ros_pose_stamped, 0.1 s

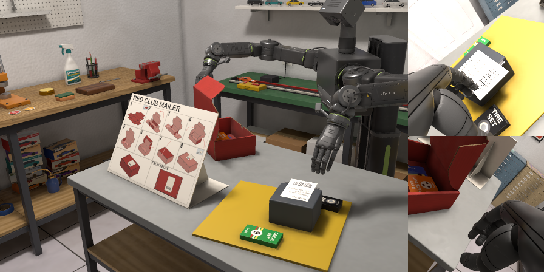R 607 -207 162, -7 14 -99, 62 78 7, 19, tips 13 23 105, 18 55 105, 3 55 105, -10 56 102, -23 58 92. L 286 549 129, 4 -10 -99, -61 -79 5, 70, tips 13 2 105, 18 -81 105, 4 -81 106, -10 -81 102, -23 -81 89. Base. Camera 613 1641 645, 1 -93 -36, -100 0 -4
right_pose: {position: {x: 0.6073, y: -0.2072, z: 0.1621}, orientation: {x: -0.323, y: -0.943, z: -0.056, w: 0.055}}
right_gripper: {position: 0.0193}
right_thumb: {thumb_x: 0.0130, thumb_y: 0.0233, thumb_z: 0.1046}
right_index: {index_x: 0.0178, index_y: 0.0555, index_z: 0.1051}
right_middle: {middle_x: 0.0028, middle_y: 0.0551, middle_z: 0.1047}
right_ring: {ring_x: -0.0102, ring_y: 0.0560, ring_z: 0.1022}
right_little: {little_x: -0.0227, little_y: 0.0580, little_z: 0.0918}
left_pose: {position: {x: 0.2857, y: 0.5488, z: 0.1293}, orientation: {x: 0.946, y: -0.320, z: 0.034, w: 0.040}}
left_gripper: {position: 0.0700}
left_thumb: {thumb_x: 0.0127, thumb_y: 0.0020, thumb_z: 0.1047}
left_index: {index_x: 0.0176, index_y: -0.0806, index_z: 0.1053}
left_middle: {middle_x: 0.0038, middle_y: -0.0805, middle_z: 0.1055}
left_ring: {ring_x: -0.0103, ring_y: -0.0812, ring_z: 0.1022}
left_little: {little_x: -0.0234, little_y: -0.0813, little_z: 0.0893}
base: {forward: 0.0000, left: 0.0000, turn_left: 0.000}

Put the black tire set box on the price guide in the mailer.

right_pose: {position: {x: 0.6076, y: -0.2070, z: 0.1619}, orientation: {x: -0.323, y: -0.943, z: -0.056, w: 0.055}}
right_thumb: {thumb_x: 0.0135, thumb_y: 0.0237, thumb_z: 0.1041}
right_index: {index_x: 0.0184, index_y: 0.0557, index_z: 0.1051}
right_middle: {middle_x: 0.0031, middle_y: 0.0550, middle_z: 0.1045}
right_little: {little_x: -0.0226, little_y: 0.0587, little_z: 0.0911}
left_pose: {position: {x: 0.2576, y: 0.5901, z: 0.0897}, orientation: {x: 0.962, y: -0.268, z: 0.049, w: 0.007}}
left_gripper: {position: 0.0698}
left_thumb: {thumb_x: 0.0129, thumb_y: 0.0021, thumb_z: 0.1041}
left_index: {index_x: 0.0176, index_y: -0.0808, index_z: 0.1052}
left_ring: {ring_x: -0.0103, ring_y: -0.0817, ring_z: 0.1019}
left_little: {little_x: -0.0237, little_y: -0.0820, little_z: 0.0885}
